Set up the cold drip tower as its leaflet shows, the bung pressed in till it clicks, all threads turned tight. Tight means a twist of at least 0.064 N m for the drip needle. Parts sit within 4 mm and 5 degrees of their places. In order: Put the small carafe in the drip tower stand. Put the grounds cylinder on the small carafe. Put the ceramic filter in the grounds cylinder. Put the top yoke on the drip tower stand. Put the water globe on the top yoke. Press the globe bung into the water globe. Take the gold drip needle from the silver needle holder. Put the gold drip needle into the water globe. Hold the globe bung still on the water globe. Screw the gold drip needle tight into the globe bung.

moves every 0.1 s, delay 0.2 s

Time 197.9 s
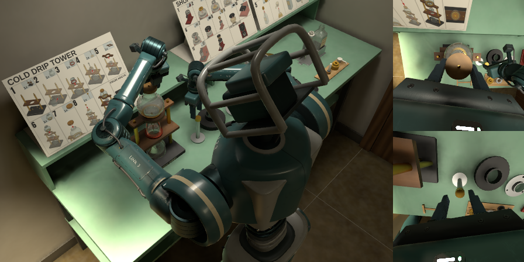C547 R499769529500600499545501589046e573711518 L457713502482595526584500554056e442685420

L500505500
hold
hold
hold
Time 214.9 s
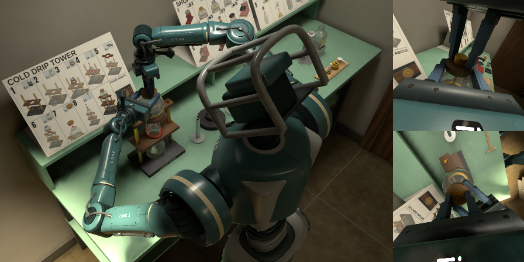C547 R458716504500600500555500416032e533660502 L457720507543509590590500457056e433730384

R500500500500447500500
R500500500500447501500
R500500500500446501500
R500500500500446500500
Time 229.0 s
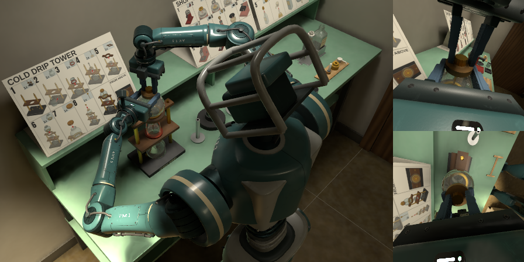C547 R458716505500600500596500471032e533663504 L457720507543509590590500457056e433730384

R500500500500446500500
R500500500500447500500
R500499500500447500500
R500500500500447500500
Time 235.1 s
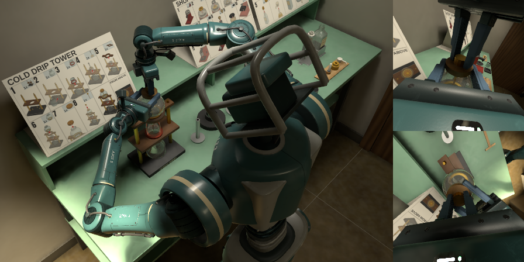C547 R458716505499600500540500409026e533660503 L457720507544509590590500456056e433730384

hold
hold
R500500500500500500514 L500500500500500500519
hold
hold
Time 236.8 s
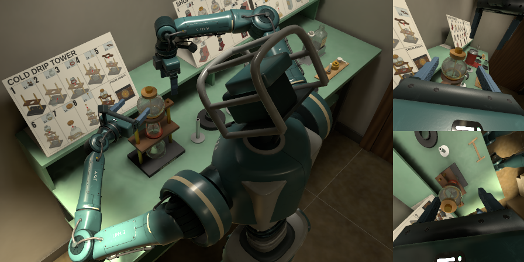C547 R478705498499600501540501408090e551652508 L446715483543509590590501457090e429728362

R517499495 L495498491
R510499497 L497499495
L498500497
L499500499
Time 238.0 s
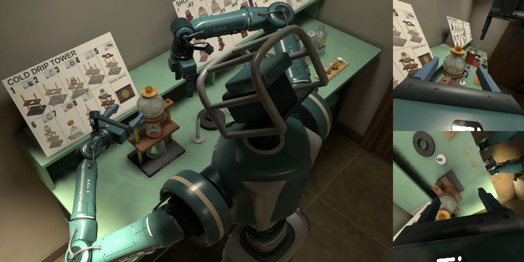C547 R489704495499600500540500408090e562650511 L442714476543509590590500457090e429727355

hold
hold
hold
hold
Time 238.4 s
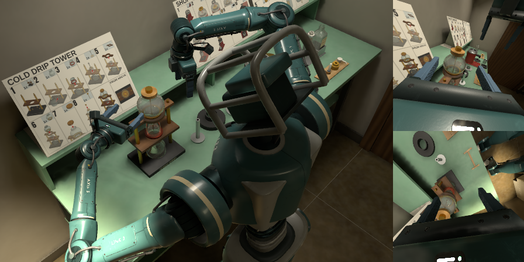C547 R489704495499600500540500408090e562650511 L442714476543509590590501457090e429727355

done
